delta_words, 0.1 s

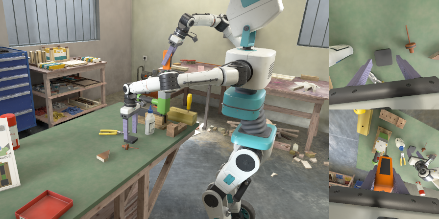R 19 271 1508, -40 91 13, -32 0 -95, 42. L -154 636 1310, 1 100 0, -40 1 -92, 80. Base. Camera 1429, 2 35 94, 100 -5 0

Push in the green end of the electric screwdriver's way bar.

R right 1 up 1 close 10 L up 1 away 1 tipaway 0
